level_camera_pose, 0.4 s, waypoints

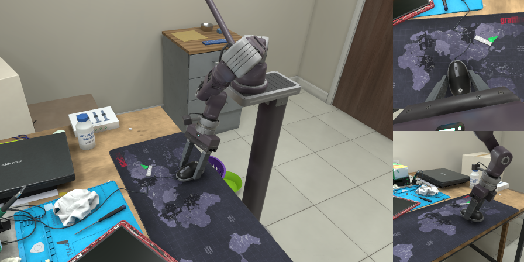R 10 704 810, -29 93 -24, -65 0 76, 60. Camera 1483, 2 56 83, 100 -4 0
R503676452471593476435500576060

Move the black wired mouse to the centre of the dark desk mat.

R505671426471593476435500576054
